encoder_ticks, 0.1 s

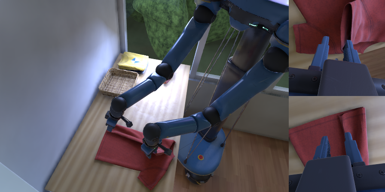R joints -13 45 49 -14 -86 64, 711 -124 110, 19 -20 -96, -77 -63 -2, 32. L joints -9 33 72 2 -109 -67, 603 121 109, -7 -2 -100, -97 -23 7, 32. Torso joints 681. Base. Camera 883 456 1036, -37 -55 -75, -85 52 3
1899,2565,2605,1891,1067,2773,32,1940,2428,2869,2070,804,1289,32,681,0,0,2048

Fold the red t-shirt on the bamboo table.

1899,2565,2606,1891,1067,2773,32,1938,2420,2880,2070,801,1292,16,681,0,0,2048
